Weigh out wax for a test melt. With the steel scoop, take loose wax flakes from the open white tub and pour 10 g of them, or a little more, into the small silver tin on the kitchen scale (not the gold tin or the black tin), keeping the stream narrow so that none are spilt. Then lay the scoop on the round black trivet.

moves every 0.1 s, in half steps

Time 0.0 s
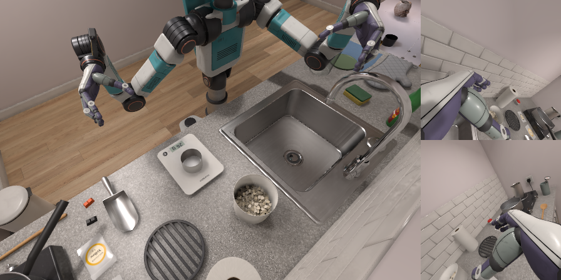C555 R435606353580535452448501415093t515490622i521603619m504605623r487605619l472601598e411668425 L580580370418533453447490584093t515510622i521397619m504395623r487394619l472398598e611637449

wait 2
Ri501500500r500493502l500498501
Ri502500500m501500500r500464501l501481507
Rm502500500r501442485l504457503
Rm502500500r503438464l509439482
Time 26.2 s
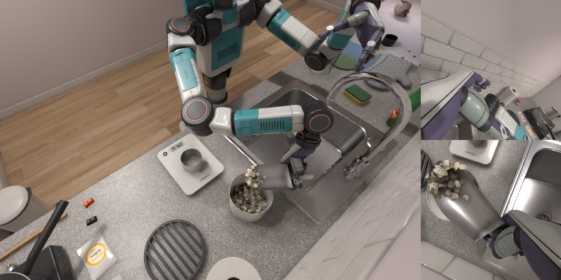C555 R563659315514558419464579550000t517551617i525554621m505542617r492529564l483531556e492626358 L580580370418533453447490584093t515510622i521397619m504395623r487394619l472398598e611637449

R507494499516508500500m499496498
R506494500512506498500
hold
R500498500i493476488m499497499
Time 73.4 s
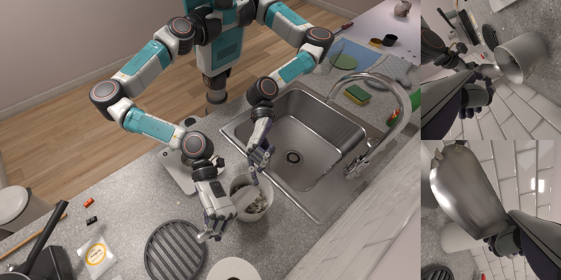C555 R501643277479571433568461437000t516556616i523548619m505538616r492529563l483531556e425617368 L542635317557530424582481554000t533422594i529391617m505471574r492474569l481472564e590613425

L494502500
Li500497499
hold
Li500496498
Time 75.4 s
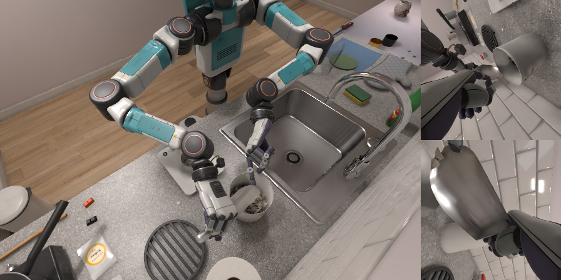C555 R501643277479571433568461438000t516556616i523548619m505538616r492529563l483531556e425617368 L542636317557530424582481554000t533422594i530386614m505471574r492474569l481472564e590614425

L503506500i499504502
L503508500e499496498
L502508499e499496498
L502506499e499502498
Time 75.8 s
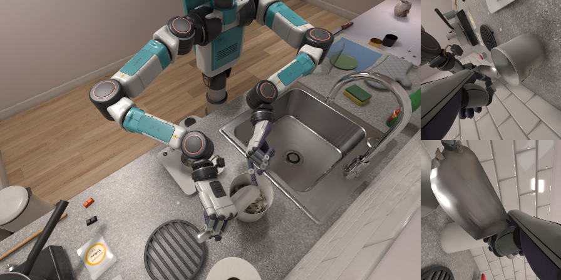C555 R501643277479571433568461437000t516556616i523548619m505538616r492529563l483531556e425617368 L542638317557530424582481554000t533422594i529389616m505471574r492474569l481472564e590614425

Rt512526478 L502508499e500506500
L502506499e496508498
L502506499e496506498
L502508499
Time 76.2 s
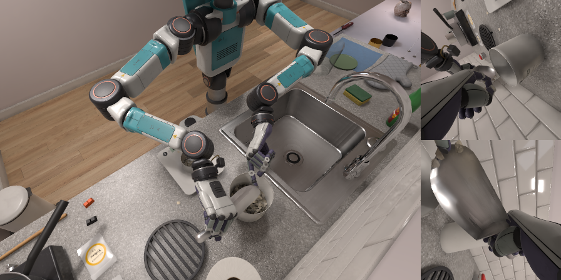C555 R501643277479571433568461437000t516556616i523548619m505538616r492529563l483531556e425617368 L542639316557530424582481554000t533422594i529389616m505471574r492474569l481472564e589615425

L500510497
L500506497
L499506498
L499506498
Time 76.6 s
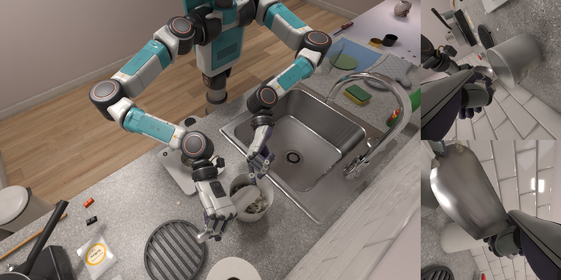C555 R501643277479571433568461437000t516556616i523548619m505538616r492529563l483531556e425617368 L543642315557530424582481554000t533422594i529389616m505471574r492474569l481472564e589616425

L499506498
L499506498
L499506498
L496506498
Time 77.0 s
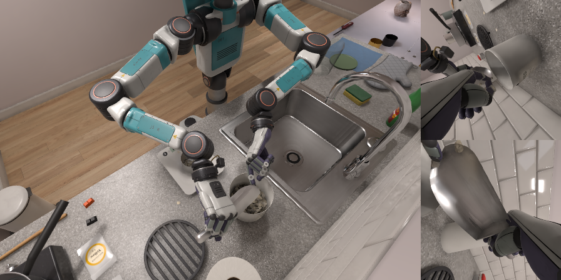C555 R501643277479571433568461437000t516556616i523548619m505538616r492529563l483531556e425617368 L542643315557530424582481554000t533422594i529389616m505471574r492474569l481472564e588617425

L496506498
L496506498
L497506500
L496506501
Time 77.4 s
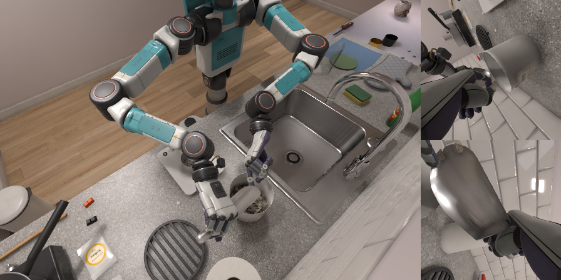C555 R502643277479571433568461437000t516556616i523548619m505538616r492529563l483531556e425617368 L542645314557530424582481554000t533422594i529389616m505471574r492474569l481472564e587619424

L496506498
L493506495
L493506495
L493504498
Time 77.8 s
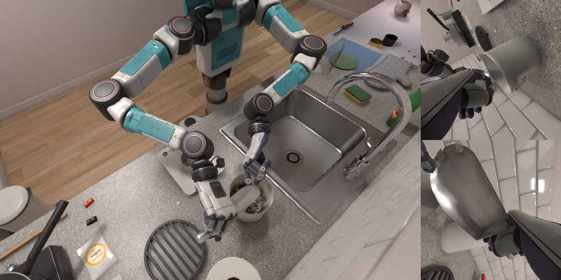C555 R501643277479571433568461437000t516556616i523548619m505538616r492529563l483531556e425617368 L540647313557530424582481554000t533422594i529389616m505471574r492474569l481472564e586620424

L494506500
L496506498
L496506498
R501498502 L497504497
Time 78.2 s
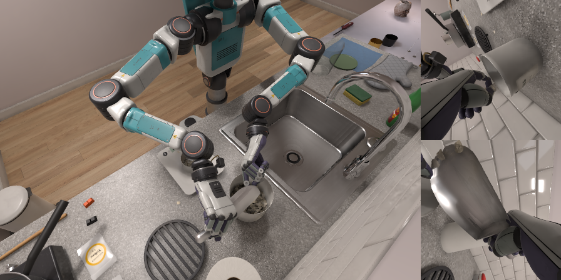C555 R501643277479571433568461437000t516556616i523548619m505538616r492529563l483531556e425617368 L539648312557530424582481554000t533422594i529389616m505471574r492474569l481472564e584621423

L497504497
L496506498i500499500
L496506498
L497506497i500501500
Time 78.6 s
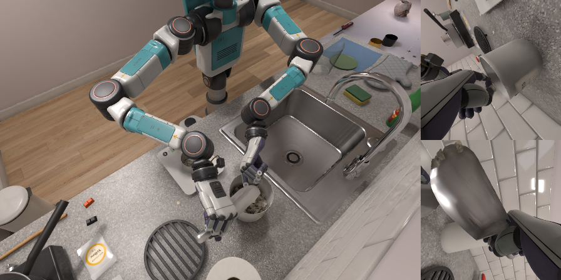C555 R501643277479571433568461437000t516556616i523548619m505538616r492529563l483531556e425617368 L539650312557530424582481554000t533422594i529389616m505471574r492474569l481472564e583622423

L499506496i500499499
L499506498
L499504498i500501500
Li500501501
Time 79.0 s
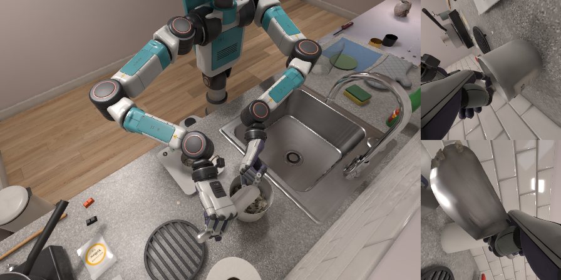C555 R501643277479571433568461437000t516556616i523548619m505538616r492529563l483531556e425617368 L538651311557530424582481554000t533422594i529388615m505471574r492474569l481472564e582622422

hold
hold
hold
Li500501500
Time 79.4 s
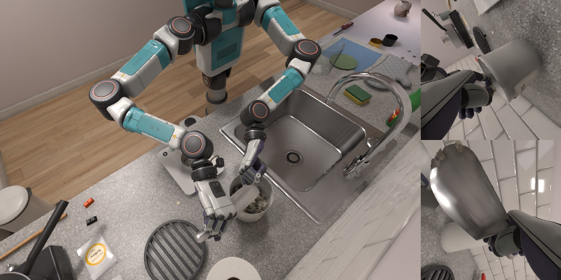C555 R501643277479571433567461437000t516556616i523548619m505538616r492529563l483531556e424617368 L538651311557530424582481554000t533422594i529389616m505471574r492474569l481472564e582622422

R500498500 L500500500
R504498499 L503500500
hold
R501498502
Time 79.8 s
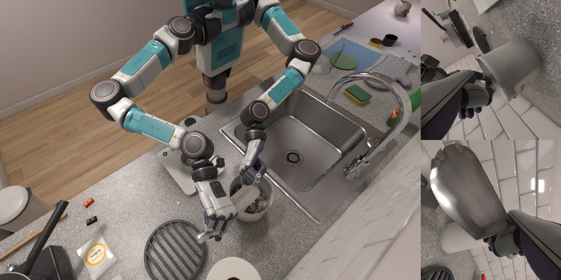C555 R501643277479571433568461437000t516556616i523548619m505538616r492529563l483531556e425617368 L538651311557530424582481554000t533422594i529390616m505471574r492474569l481472564e582622422

hold
hold
R497498503
hold
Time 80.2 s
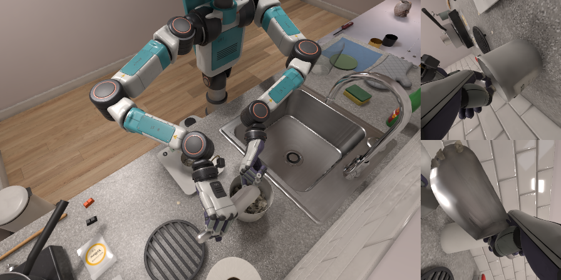C555 R501643277479571433568461437000t516556616i523548619m505538616r492529563l483531556e425617368 L538651311557530424582481554000t533422594i529390616m505471574r492474569l481472564e582622422

hold
hold
hold
hold
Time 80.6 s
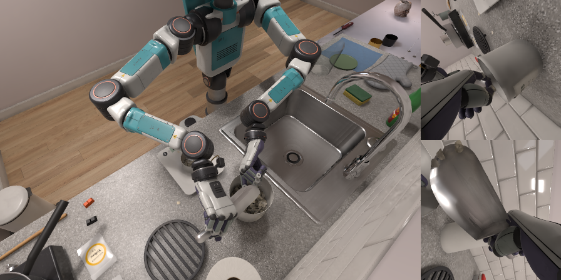C555 R501643277479571433568461437000t516556616i523548619m505538616r492529563l483531556e425617368 L538651311557530424582481554000t533422594i529390616m505471574r492474569l481472564e582623422

hold
hold
hold
hold
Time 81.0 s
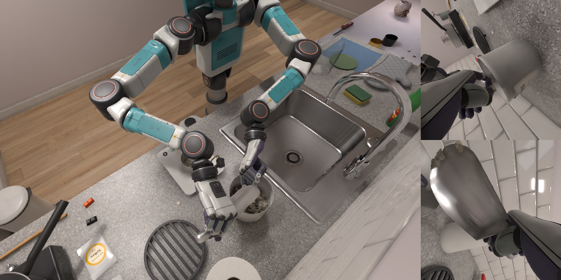C555 R501643277479571433568461437000t516556616i523548619m505538616r492529563l483531556e425617368 L538651311557530424582481554000t533422594i529390616m505471574r492474569l481472564e582623422

hold
hold
hold
hold
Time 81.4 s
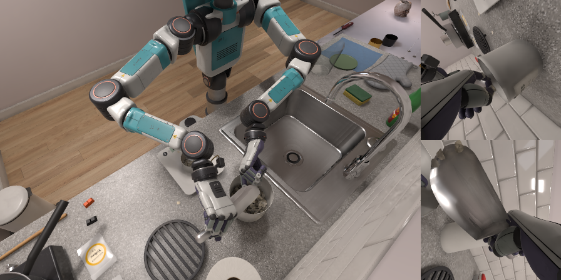C555 R501643277479571433568461437000t516556616i523548619m505538616r492529563l483531556e425617368 L538651311557530424582481554000t533422594i529390616m505471574r492474569l481472564e582623422

hold
hold
hold
hold
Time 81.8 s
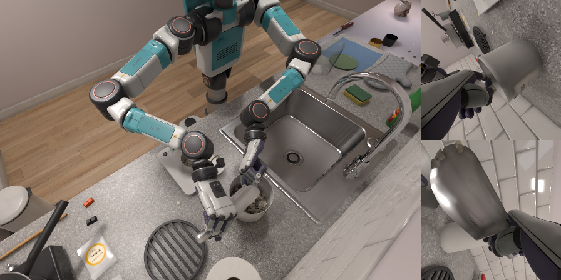C555 R501643277479571433568461437000t516556616i523548619m505538616r492529563l483531556e425617368 L538651311557530424582481554000t533422594i529390616m505471574r492474569l481472564e582623422

hold
hold
hold
hold
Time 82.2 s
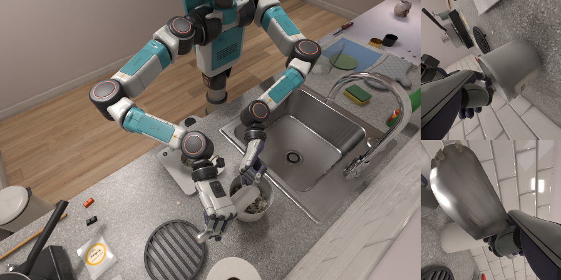C555 R501643277479571433568461437000t516556616i523548619m505538616r492529563l483531556e425617368 L538651311557530424582481554000t533422594i529390616m505471574r492474569l481472564e582623422

hold
L501496507
L501492517
L502488524
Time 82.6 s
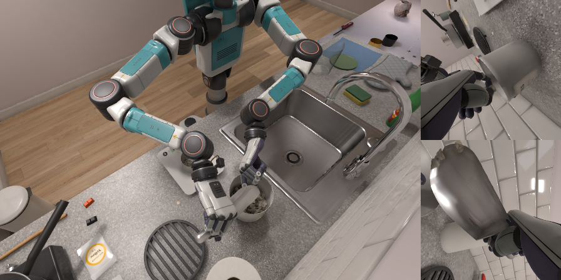C555 R501643277479571433568461437000t516556616i523548619m505538616r492529563l483531556e425617368 L538650312557530424582481554000t533422594i529390616m505471574r492474569l481472564e583622423

L505484527
L506476523
L507472518
L509468514
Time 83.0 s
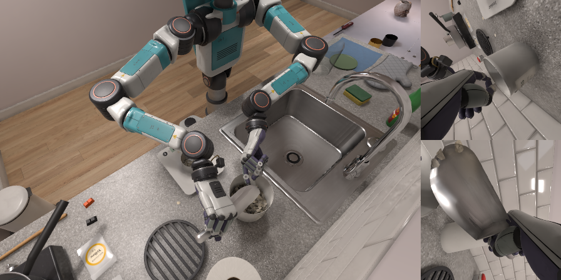C555 R501643277479571433568461437000t516556616i523548619m505538616r492529563l483531556e425617368 L539646317557530424582481554000t533422594i529390616m505471574r492474569l481472564e588620425

L512468511
L511472509e514474504
L509474508e508478501
R500498500 L510482499e506486500
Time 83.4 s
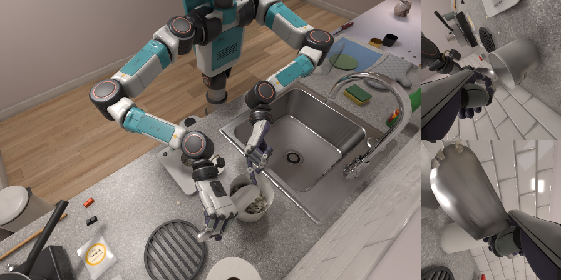C555 R501643277479571433568461438000t516556616i523548619m505538616r492529563l483531556e425617368 L542640319557530424582481554000t533422594i529390616m505471574r492474569l481472564e591616426

R499500498 L511490491
R498498501 L508496491
L500498494
L497502497
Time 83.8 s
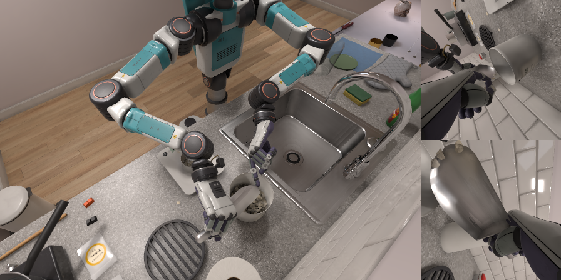C555 R501643277479571433568461437000t516556616i523548619m505538616r492529563l483531556e425617368 L543639317557530424582481554000t533422594i529390616m505471574r492474569l481472564e591614426

L497506497
L499506498
R501498502 L499506498
L497506497
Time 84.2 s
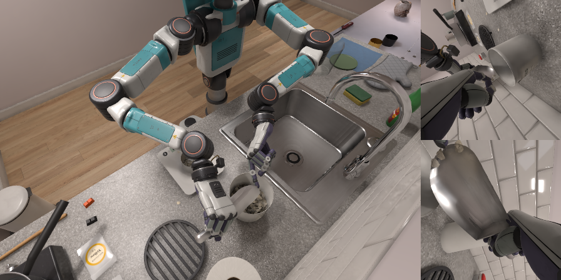C555 R501643277479571433568461437000t516556616i523548619m505538616r492529563l483531556e425617368 L543640317557530424582481554000t533422594i529390616m505471574r492474569l481472564e590615425

L495506497
L496506498
L496506498
hold
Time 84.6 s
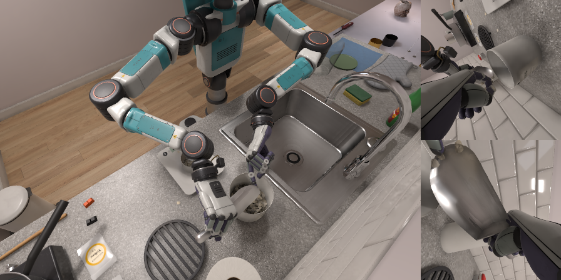C555 R501643277479571433568461437000t516556616i523548619m505538616r492529563l483531556e425617368 L542642316557530424582481554000t533422594i529390616m505471574r492474569l481472564e589617425

L497502500
hold
L500500500
hold
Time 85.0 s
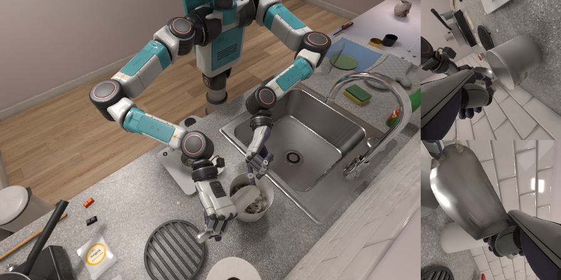C555 R501643277479571433568461437000t516556616i523548619m505538616r492529563l483531556e425617368 L542642315557530424582481554000t533422594i529390616m505471574r492474569l481472564e589617425

hold
hold
hold
hold
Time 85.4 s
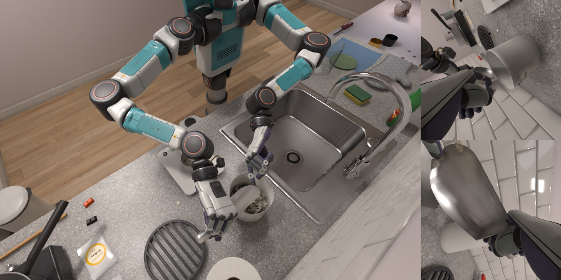C555 R501643277479571433568461437000t516556616i523548619m505538616r492529563l483531556e425617368 L542642315557530424582481554000t533422594i529390616m505471574r492474569l481472564e589617425

L498496507
L497494513
L497490518
L494484521
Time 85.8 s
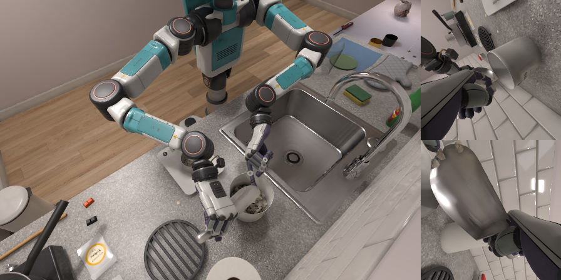C555 R502643277479571433568461437000t516556616i523548619m505538616r492529563l483531556e425617368 L542641318557530424582481554000t533422594i529390616m505471574r492474569l481472564e590617425

R498496504 L492478515
R495494507 L488470510
R497496505 L488470505
R500498503 L490470503
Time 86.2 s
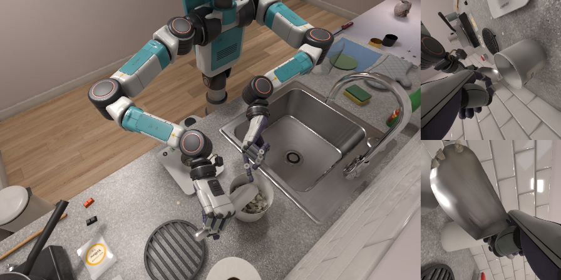C555 R500643278479571433568461437000t516556616i523548619m505538616r492529563l483531556e424617369 L539636320557530424582481554000t533422594i529390616m505471574r492474569l481472564e590614425

R500496503 L490468503
R498494504 L488468505
R497494505 L488474505
R495494507 L490480503
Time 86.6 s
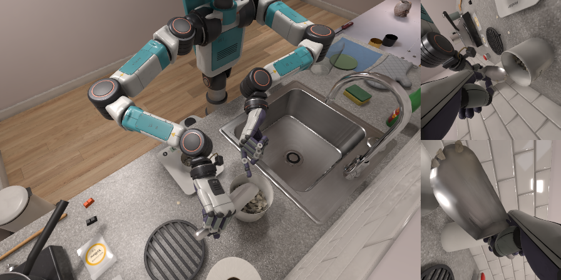C555 R500642278479571433568461438000t516556616i523548619m505538616r492529563l483531556e423617369 L537629321557530424582481554000t533422594i529390616m505471574r492474569l481472564e589610424

R494496505 L494490502
hold
hold
R501498502
